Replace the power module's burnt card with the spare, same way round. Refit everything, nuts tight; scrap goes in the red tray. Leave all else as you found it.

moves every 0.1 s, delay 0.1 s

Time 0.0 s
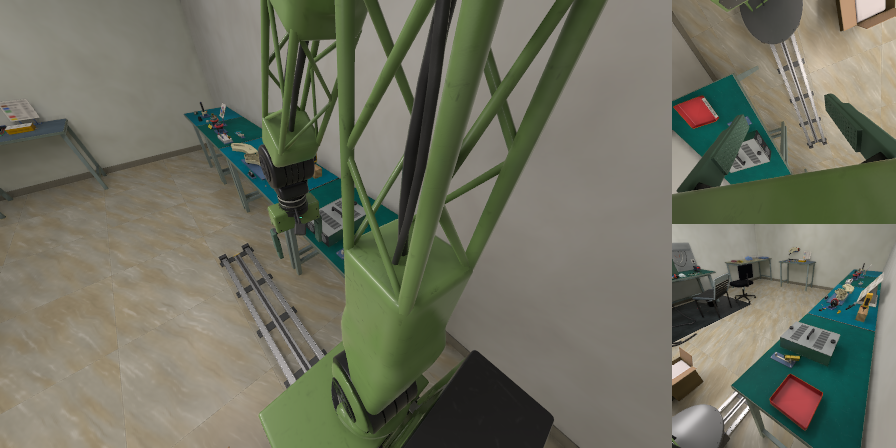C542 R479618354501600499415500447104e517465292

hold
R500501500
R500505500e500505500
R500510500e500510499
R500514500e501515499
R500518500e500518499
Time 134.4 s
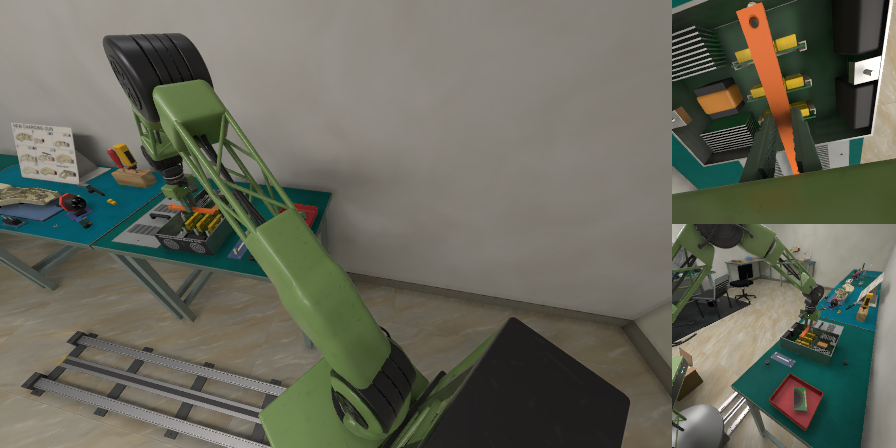C542 R359651431500600500482500402019e429520368

R504519500
R501515500
R500512500
R500510500
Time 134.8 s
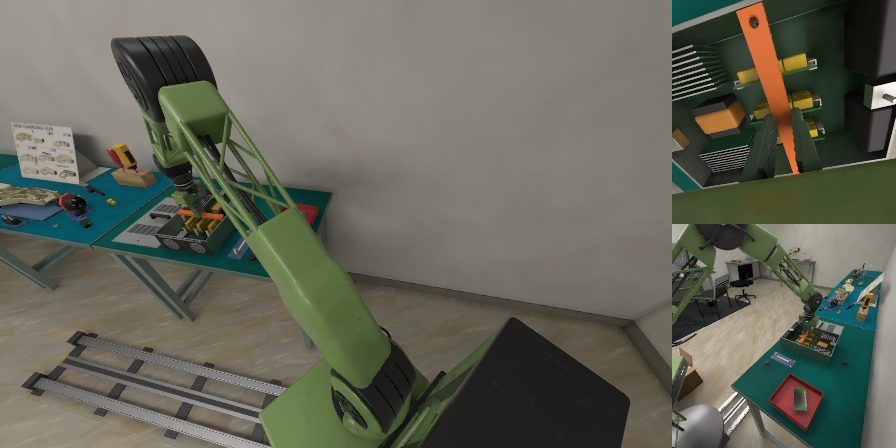C542 R361658431500600500482500402019e428522370

R500507500
hold
hold
R500500499500500500511
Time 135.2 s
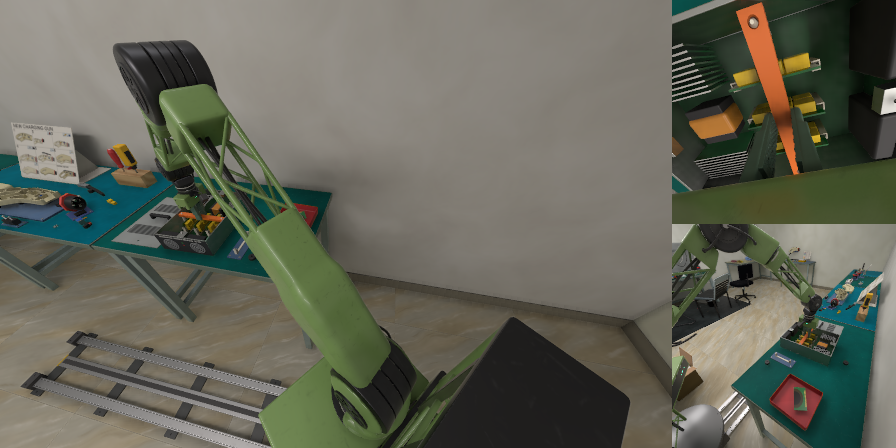C542 R361660431500600500482500402019e427523371

hold
R500500500
hold
R500499500
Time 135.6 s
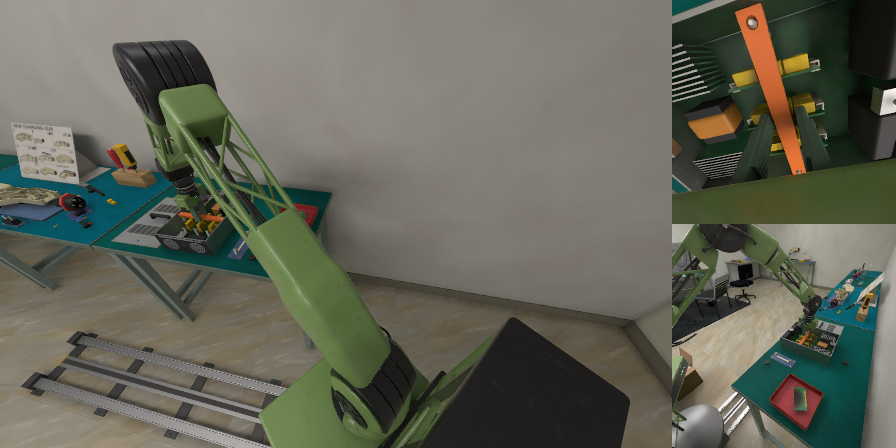C542 R361660431500600500482500402030e427523371

R500495500
R498489500500500500506
R490484503
R479483506
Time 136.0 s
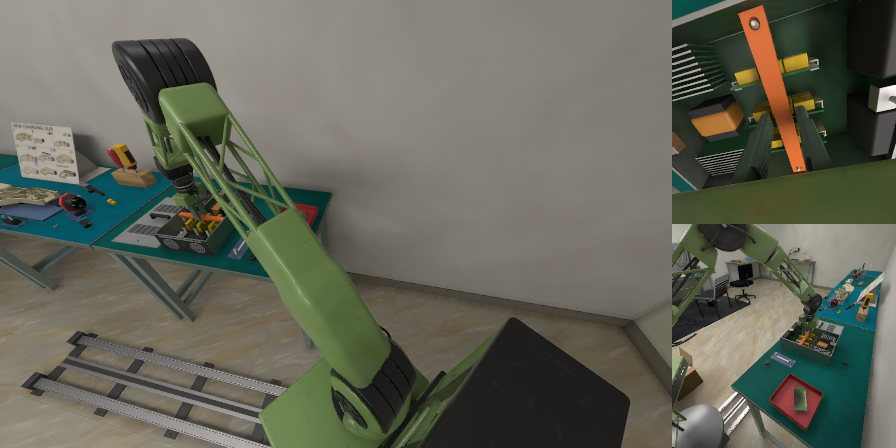C542 R361657431500600500482500402036e427522370

R465488510
R455494512
R451498513
R451499514
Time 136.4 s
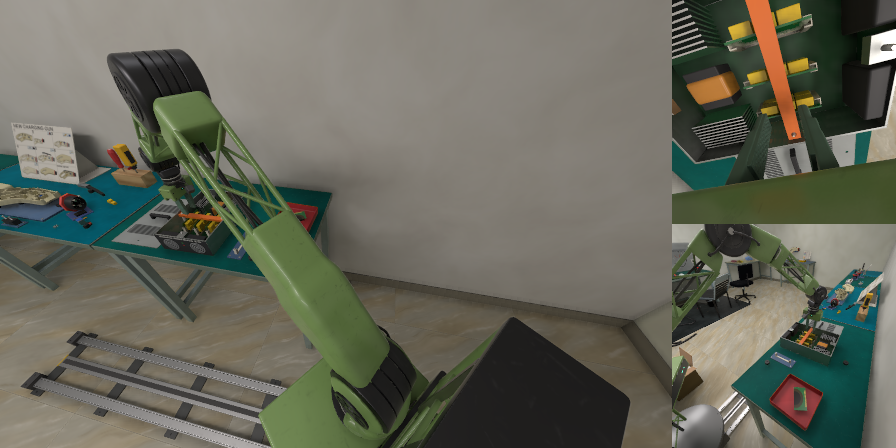C542 R347652435500600500483500402036e421528371

R451499514
R450500513
R451500513
R451502514
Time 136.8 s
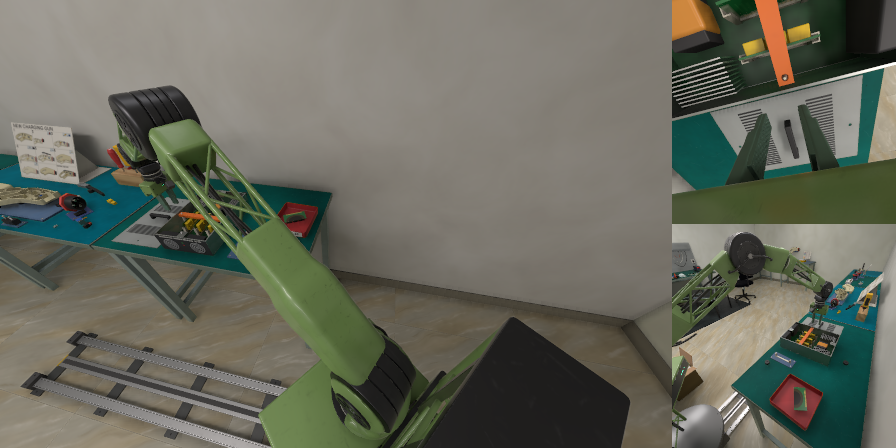C542 R324652441501600500482500402036e406549375

R453509514
R457517512
R469525509
R481529505
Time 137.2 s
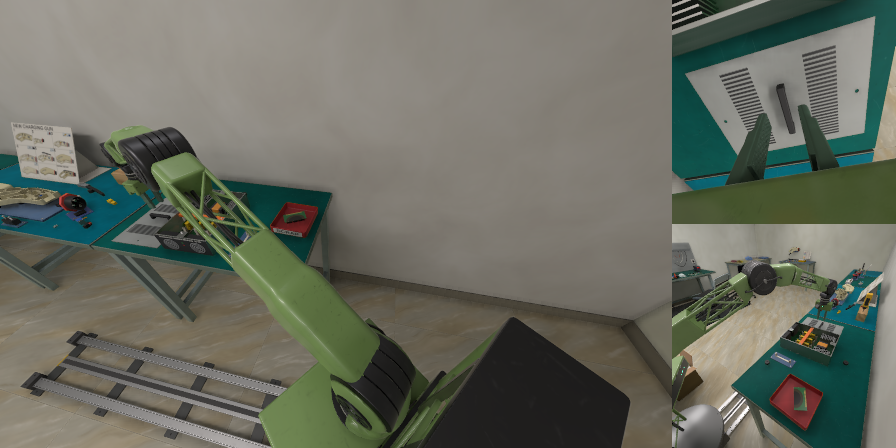C542 R306655446501600500482500402036e396567378

R492525502
R497518501
R500509501
hold
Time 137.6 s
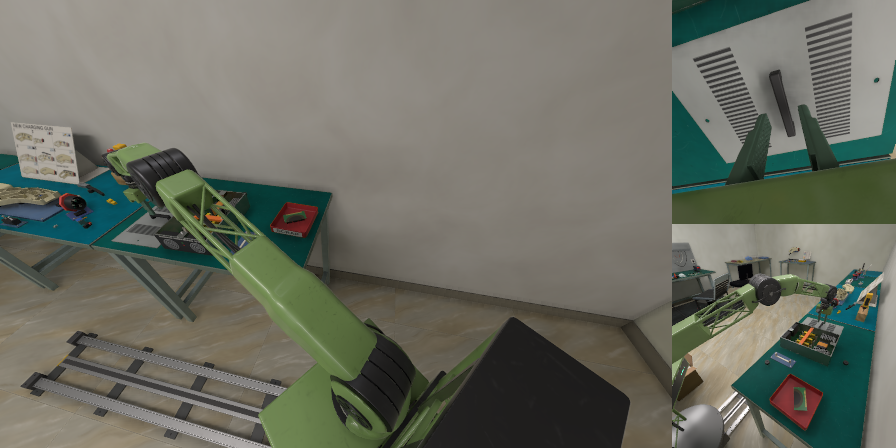C542 R301666448500600500482500402036e392579380

R500501500
hold
hold
hold
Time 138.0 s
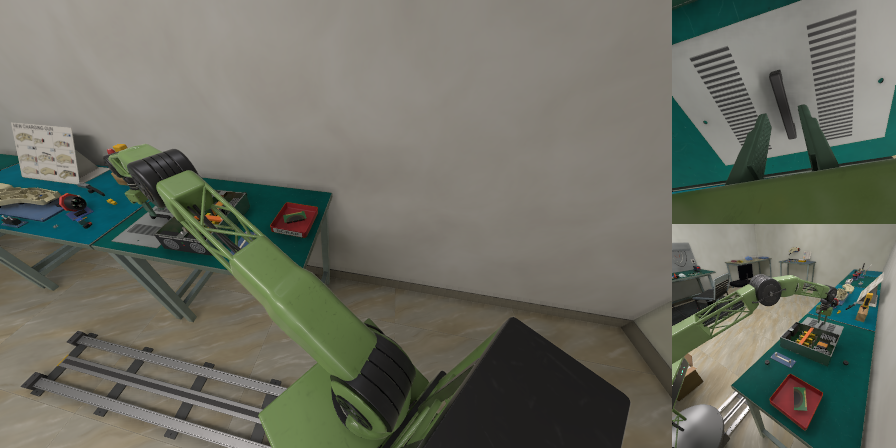C542 R301666448500600500482500402036e392579380

hold
R499504500
R499509499500500500497
R499517499
R499519500
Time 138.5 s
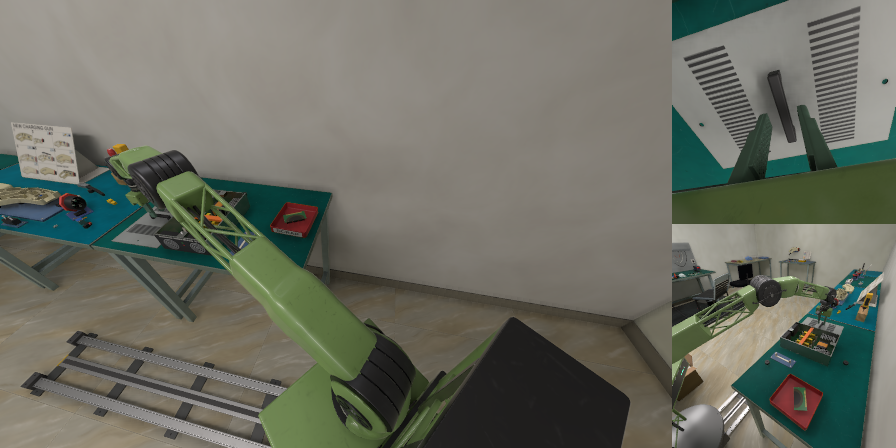C542 R301670447500600500482500402033e391580380

R499517501
R500510500
R500504500
R500502500
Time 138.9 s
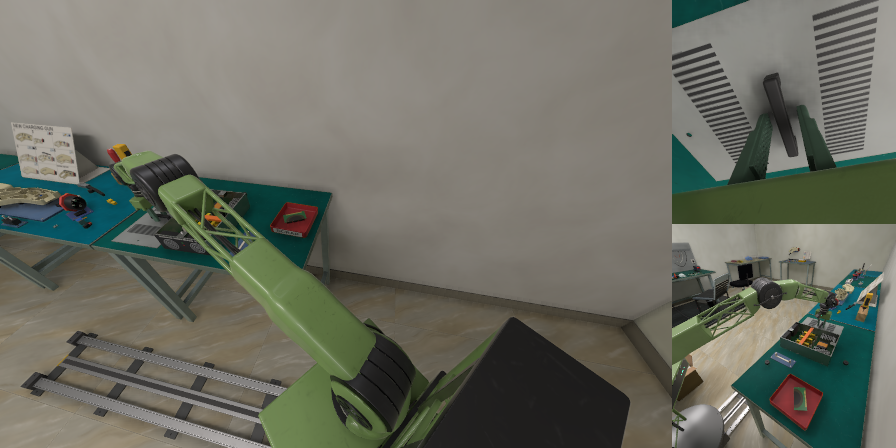C542 R301675448500600500482500402033e391583381

hold
R500500500500500500467
hold
R500500500
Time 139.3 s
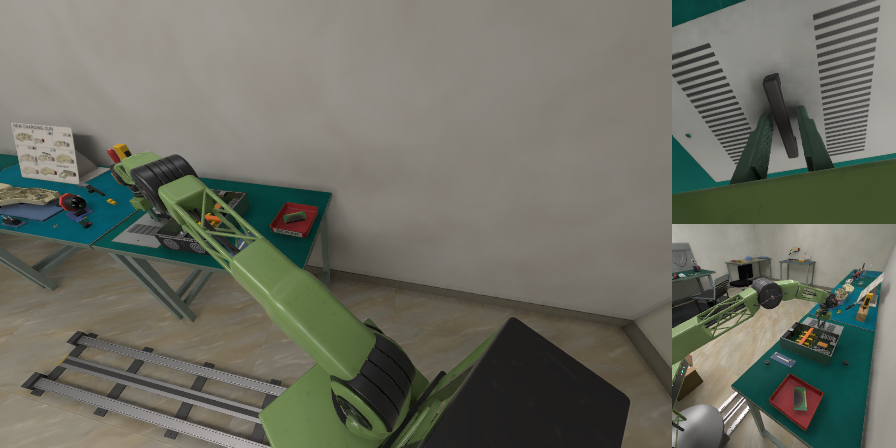C542 R301675448500600500482500402020e391583381

hold
hold
hold
hold
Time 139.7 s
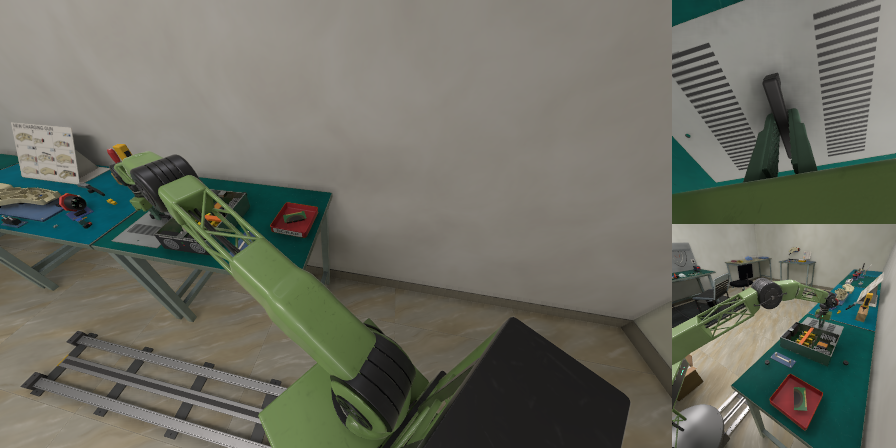C542 R301675448500600500482500402013e391583381

hold
R500493500
R500485500
R500470500
R501458500
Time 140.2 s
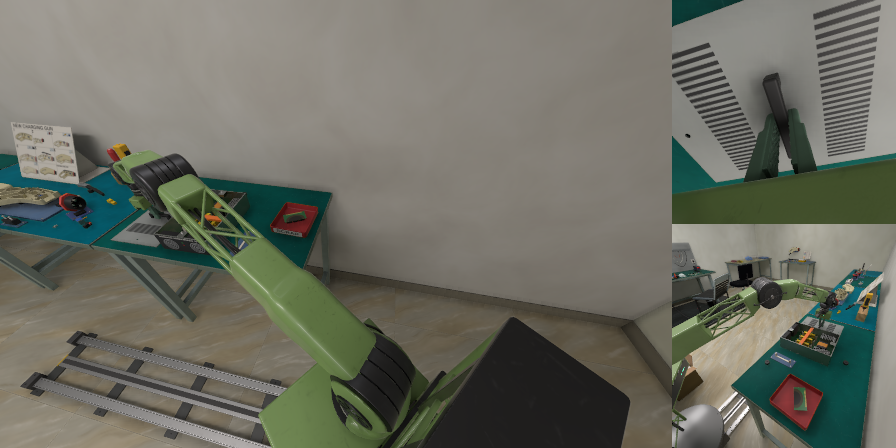C542 R301671447500600500482500402013e391580380

R506449499
R513449498
R526464495
R539481493
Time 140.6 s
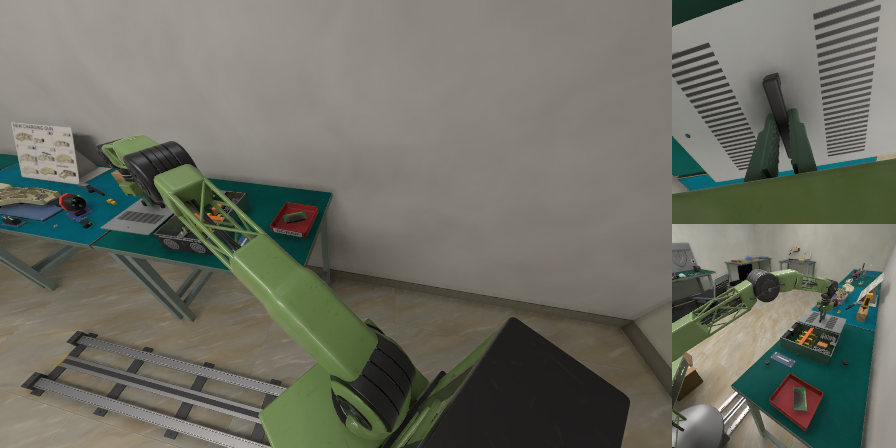C542 R303654447500600500482500402013e395571379

R549489492
R553492492
R555493491
R555494491
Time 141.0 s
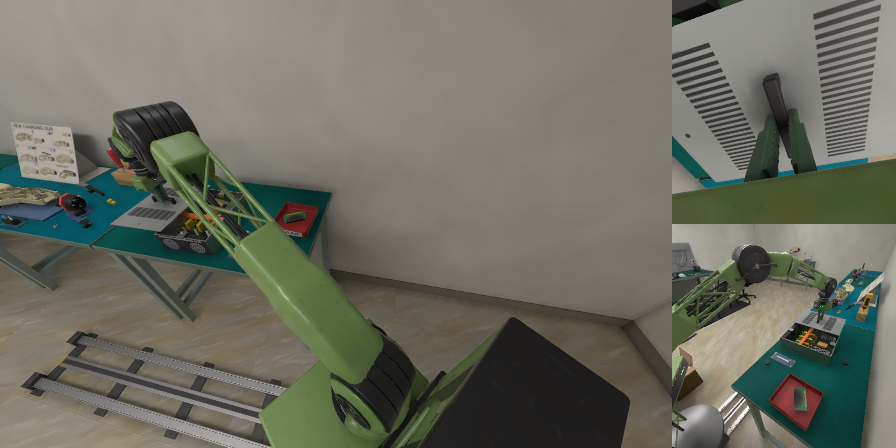C542 R326648443500600500483500402013e412541374

R555494491
R554494491
R551495491
R547497492
